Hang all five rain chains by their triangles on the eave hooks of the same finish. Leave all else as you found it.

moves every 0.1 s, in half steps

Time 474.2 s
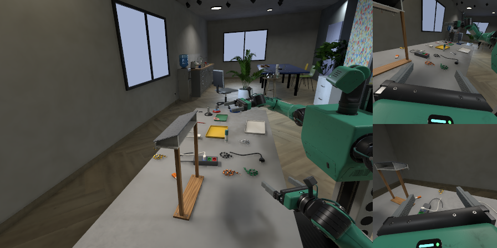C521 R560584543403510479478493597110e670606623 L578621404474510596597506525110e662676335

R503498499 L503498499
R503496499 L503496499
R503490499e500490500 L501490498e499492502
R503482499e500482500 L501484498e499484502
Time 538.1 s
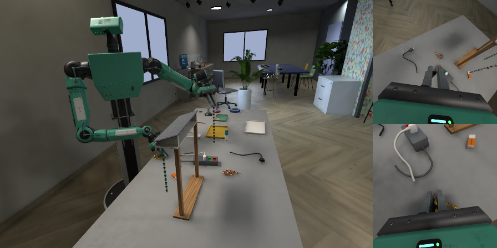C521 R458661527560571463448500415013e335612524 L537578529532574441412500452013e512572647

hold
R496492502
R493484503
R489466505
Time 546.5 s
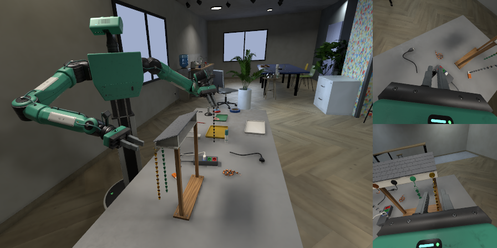C521 R448583416590528467466500406031e312550463 L537578529532574441412500452013e511572648

R487498501502502501500 L487498498
R474496499501504503500 L473498493500498500500
R453492497502508504500e465502505 L451498486500496500500
R436488495504510508500e452498506 L434496479502496501500
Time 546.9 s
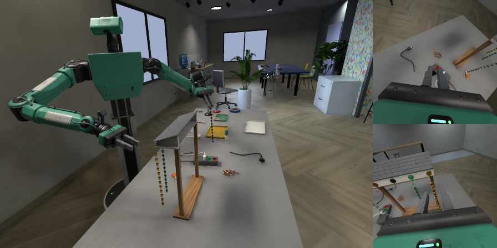C521 R442582415588531464462500408031e307550464 L530579527533575442413500450013e512573645

R418482492505512511500 L416498474502494501500e505524443
R405482490505516513500 L402500469502492501500e499536427
R400482490506518512500 L399500467502492501500e496542415
R398482490508516513500 L399500467502494501500e488544404
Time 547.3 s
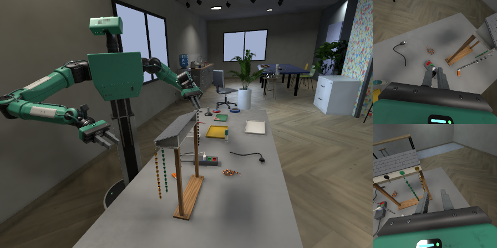C521 R422578413580541455451500413031e292548467 L509579520536575445416500445013e512580631

R399482491508516513500 L400500465502494501500e493530401
R396480492508518513500 L398500464502494504500e508504396
R399480491508516513500 L402500462502492504500e515488394
R402480491508516513500 L403502457501492503500e511484386
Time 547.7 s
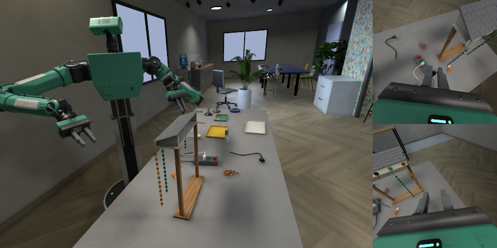C521 R400574411569551449441500419031e277540471 L488579511538577448420500440013e513583610

R412482493508514510500 L409502452500492500500e503480379
R430488496506512509500 L418502446498490499500e496476378
R451488498505508506500 L429502437495486497500e490470377
R470494501504506505500 L442504433490482493500e487460382
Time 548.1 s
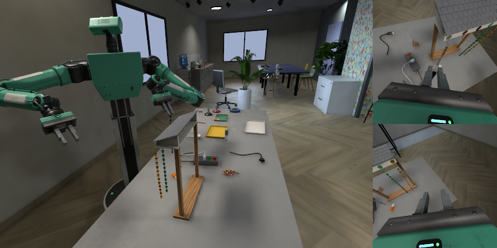C521 R386572410562557446434500424031e267534476 L471580498546574450426501433013e512578584

R487496501 L452502428486478488500e496430378
L462500428486476485500e496406376
R501498503 L471500429487476484500e489388378
L473502430488476482500e476370376
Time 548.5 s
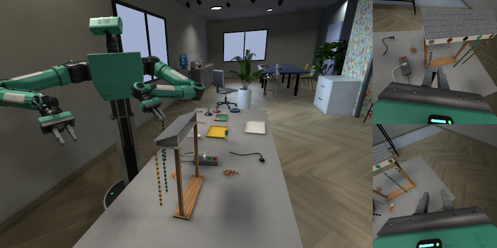C521 R385572410561558446434500425031e266533476 L463580482563561453440501420013e510559557

L477502431489476480500e456366380
L481500426489474480500e433378386
L482500424489474480500e411404397
L479500425490474479500e397428410
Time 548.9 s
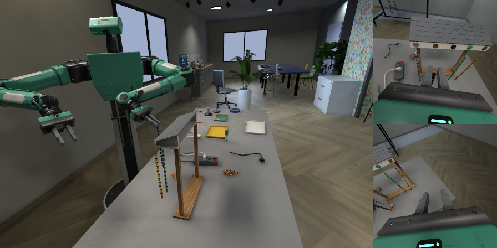C521 R385572410561557446434500425031e266533476 L459581465581545463457503410013e496533532

L482500427490476479500e392454423
L487500430489478480500e398474440
L500500440491480484500e414486455
L514500451494486488500e436488470
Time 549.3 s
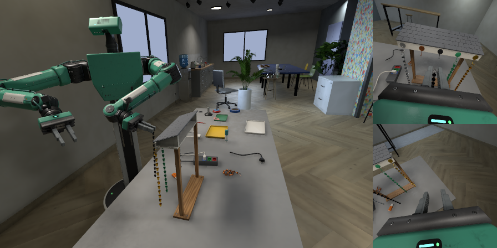C521 R385572410561558446434500425031e266533476 L457580451591532474472501404013e475525519

L528500466496492492500e461484483
L536500479e483478493
Re504500498 L532500488e493480495
L524500497e497484498
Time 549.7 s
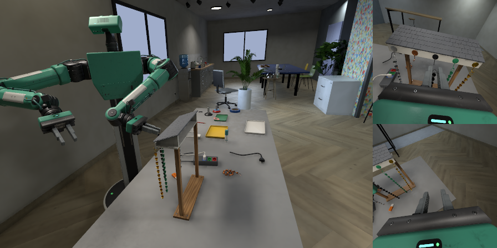C521 R385572410561558446434500425031e266532476 L465581445593528476475500403013e470520517

L511502502
L504496501
hold
hold
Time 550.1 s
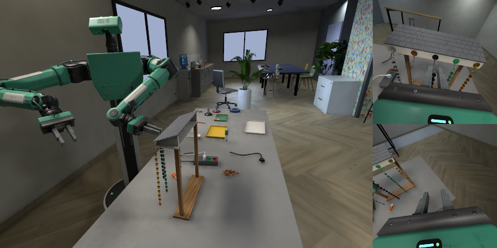C521 R385572410561557446434500425031e266533476 L465581444593528476475500403013e470519517

hold
hold
hold
hold
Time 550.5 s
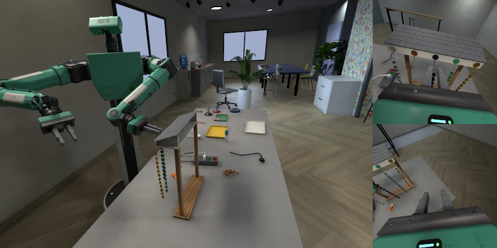C521 R385572410561557446434500425031e266533476 L465581445593528476475500403013e471519517

hold
R504496505 L504498505
hold
R504498505
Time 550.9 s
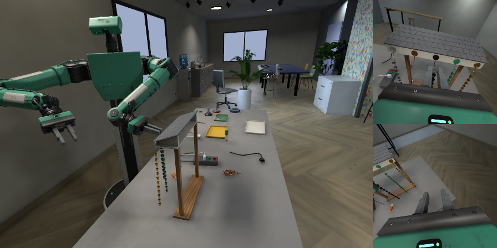C521 R385572410561558446434500425031e266533476 L466581445593528476475500403013e471519517

R502498504
hold
hold
L505498503
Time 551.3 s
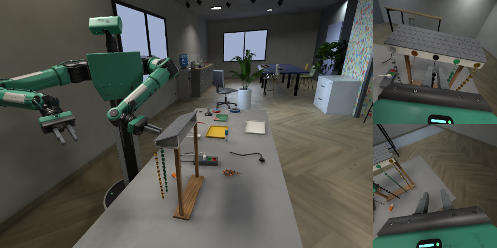C521 R385572410561557446434500425031e266533476 L466581445593528476475500403013e471519517

L512496504
L519496501
L523494499
L523494499
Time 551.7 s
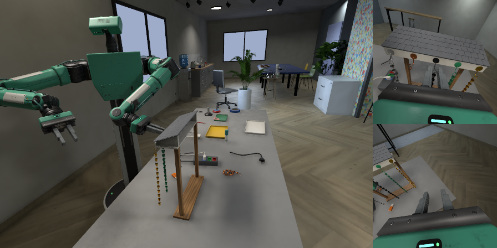C521 R385572410561557446434500425031e266533476 L469580444593528476475500403013e473518518

L520496499
L514498500
L508502503
L505506503
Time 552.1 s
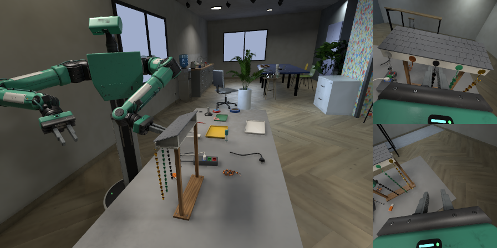C521 R385572410561557446434500425031e266533476 L472581444593528476475500403013e474518518

L505510503
L506508502
L504506501
L503504502
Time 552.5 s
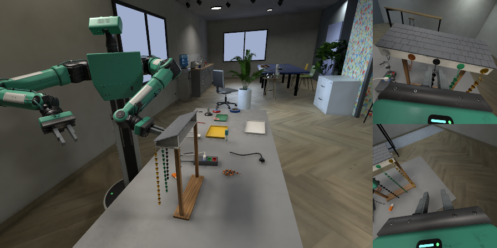C521 R385572410561557446434500425031e266533476 L473582443593528476475500403013e474520518

hold
hold
hold
hold
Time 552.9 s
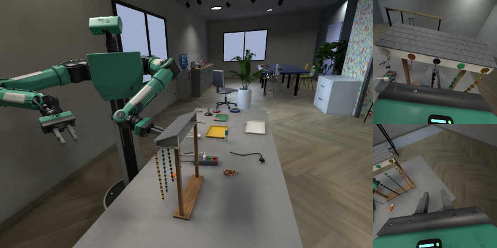C521 R385572410561557446434500425031e266533476 L473583443593528476475500403013e474520518

L501498503500498500518
hold
hold
hold
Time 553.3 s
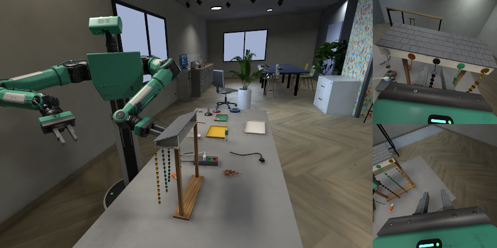C521 R385572410561557446434500425031e266533476 L473583443593528477476500403031e474520518

L499498504
L494498505
L484498509
L472498512
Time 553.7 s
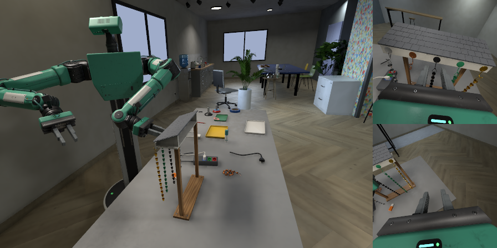C521 R385572410561557446434500425031e266533476 L471583444593528477476500403031e473520518

L461498517
L454498517
L454498517e466492486
L465498515e466486486
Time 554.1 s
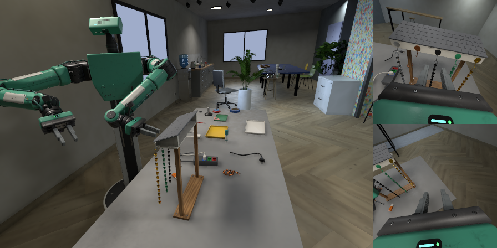C521 R385572410561558446434500425031e266534476 L461583447593528477476500403031e468520516

L478496511e475492490
L490498508e485494497
Le492504497
hold
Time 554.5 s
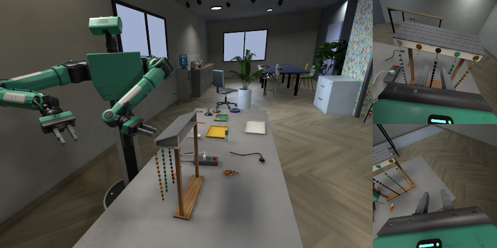C521 R385572410561557446434500425031e266533476 L459583448593528477476500403031e465518515

hold
L504500512501504503500
L507504525501508506500
L514510543505512511500
